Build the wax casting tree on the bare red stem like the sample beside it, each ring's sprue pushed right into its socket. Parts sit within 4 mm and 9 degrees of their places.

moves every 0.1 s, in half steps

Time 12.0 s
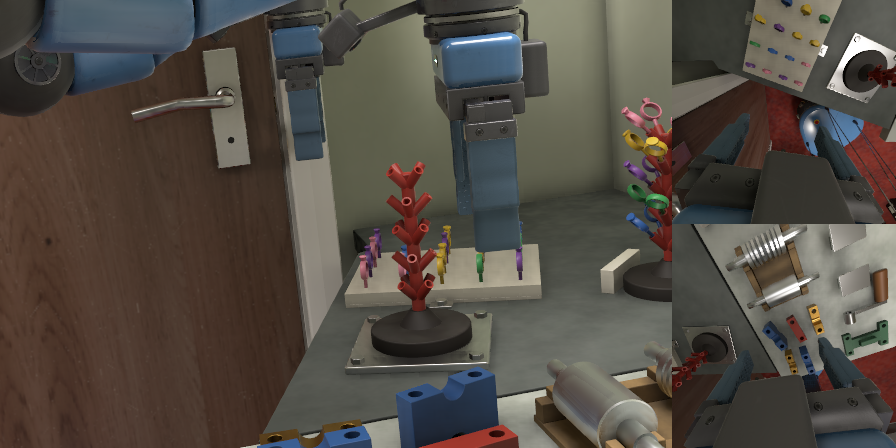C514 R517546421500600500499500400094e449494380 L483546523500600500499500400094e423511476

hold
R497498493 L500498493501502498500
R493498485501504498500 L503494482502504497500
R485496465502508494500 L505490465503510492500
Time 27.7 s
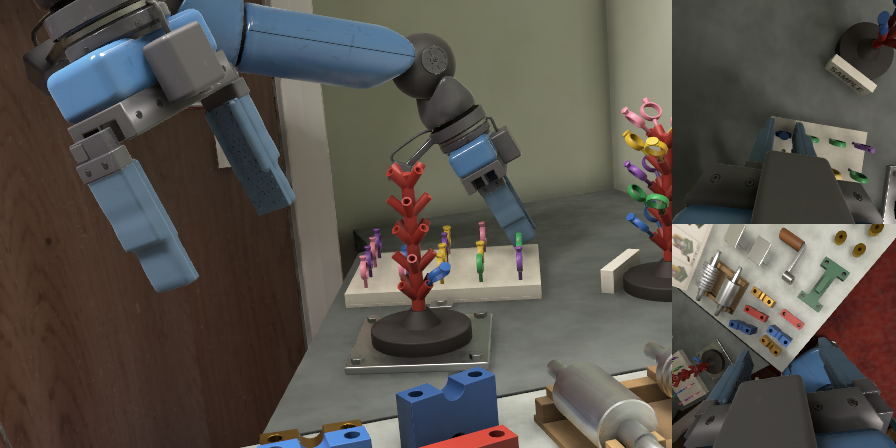C514 R476538398534594500449518416094e383516400 L542580537543590493483500401028e445497522

hold
hold
L500498500
hold
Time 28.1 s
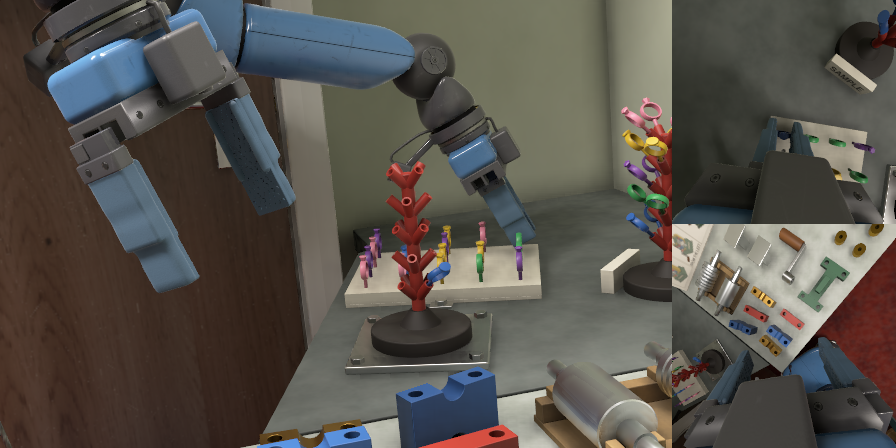C514 R476538398534594500449518416094e383516400 L542580537543590493483500401022e445497522

hold
hold
hold
L500488500
L500476500
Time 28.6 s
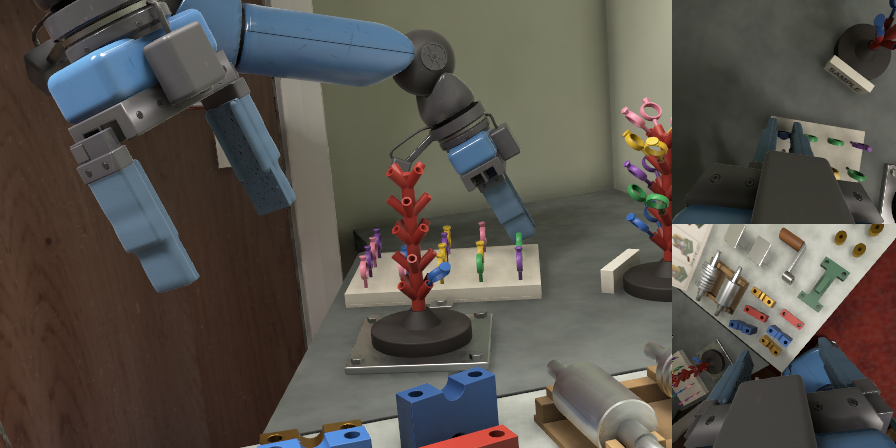C514 R476538398534594500449518416094e383516400 L542579537543590493483500401022e445498522

L496462495501496503500
L489454491501492510500
L478454479503482521500
L466458464504472531500
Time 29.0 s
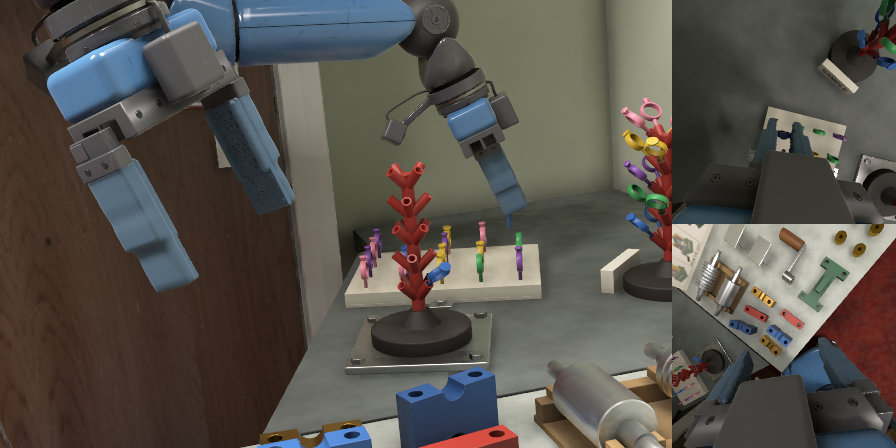C514 R476538399534594500449518416094e383516400 L538569534533594498493500400022e442500519

L459464445501466539500
L457472427496462543500
L458484406487458542500
L461492391481458540500
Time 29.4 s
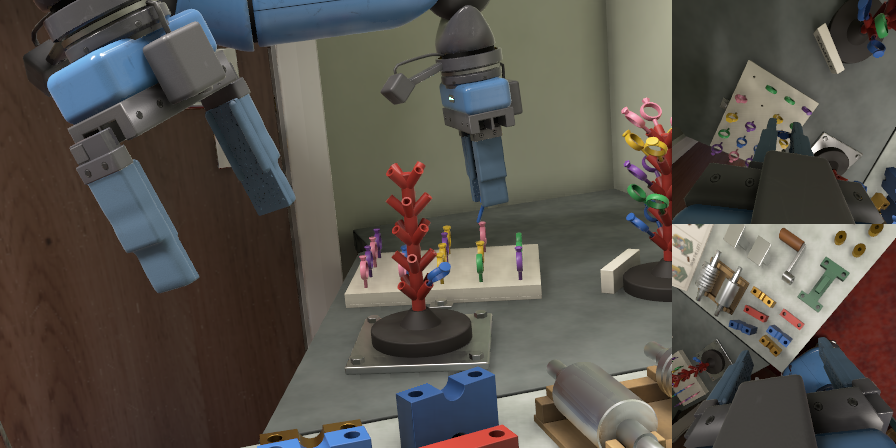C514 R476538398534594500449518416094e383516400 L529564516504600498523497403022e447497513

L461496384479458539500
L462496385482460536500
L465498399487464532500
L469500416492470528500
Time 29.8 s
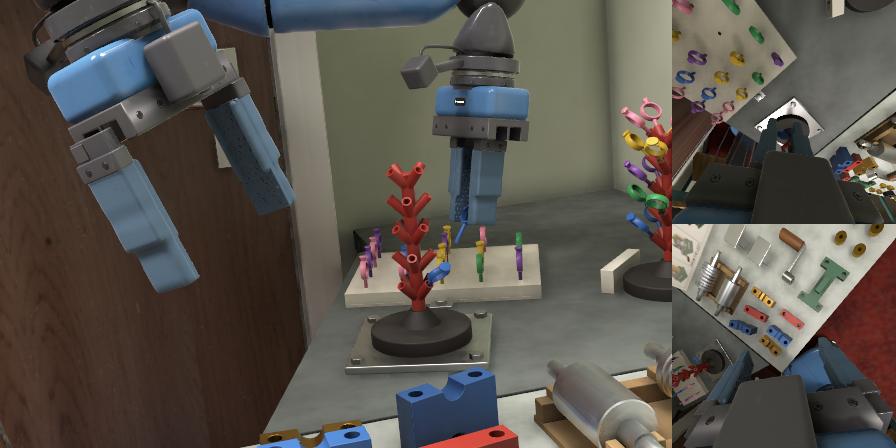C514 R476538398534594500449518416094e383516400 L521564494481597485551497414022e454492506

L471506438495480523500
L473510457496488514500
L480512475498494506500
L486512489
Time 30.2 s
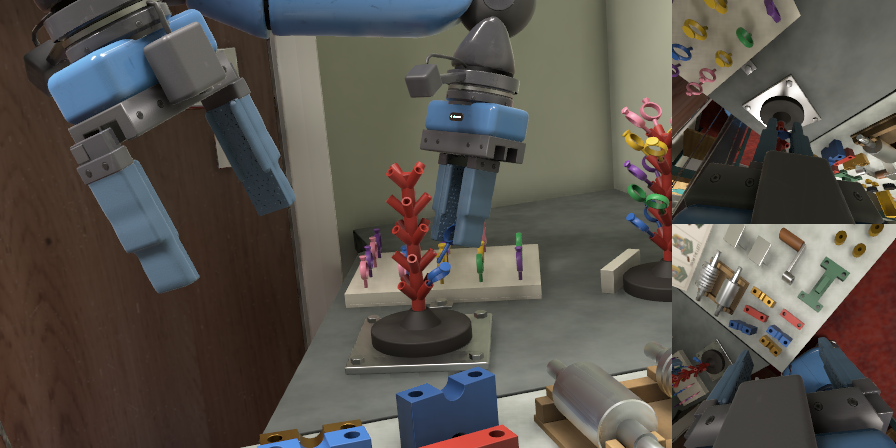C514 R476538398534594500449518416094e383516400 L516566485473595482558501418022e455491503

L493508496
hold
hold
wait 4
L499498502
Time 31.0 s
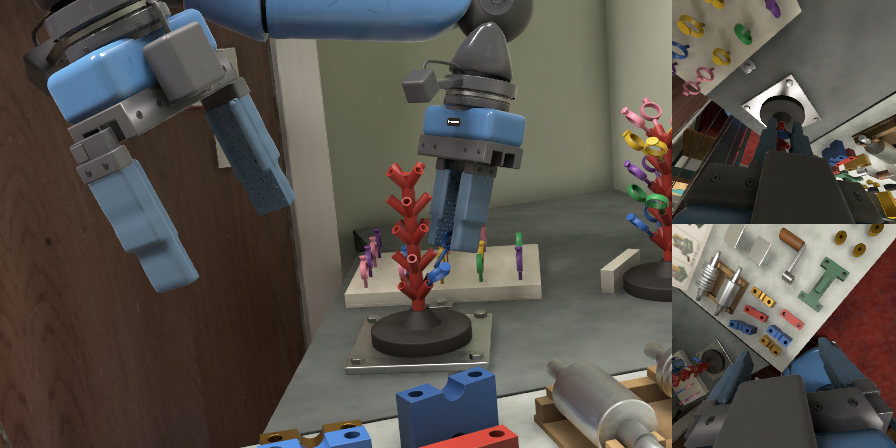C514 R476538398534594500449518416094e383516400 L516567485473595482558500418022e454491502

hold
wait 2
L498502499
L495504497
L493508496
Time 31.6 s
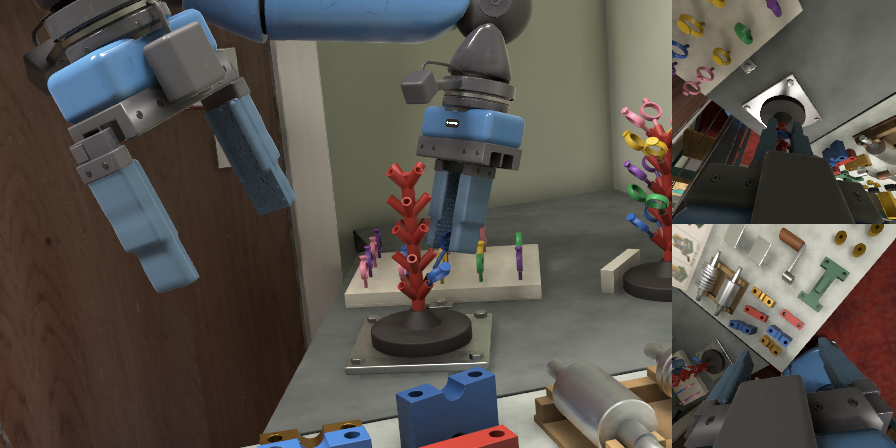C514 R476538398534594500449518416094e383516400 L515567485473595482558500418022e454492502

L493508496
L492510495
L490510493
L492510495
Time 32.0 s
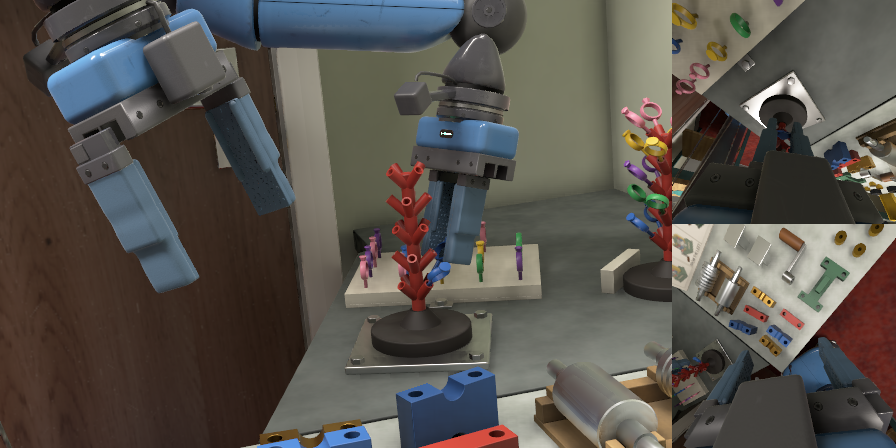C514 R476538398534594500449518416094e383516400 L514569484473595482558500418022e452493502

L495508497
hold
hold
L498500499500500500506
hold
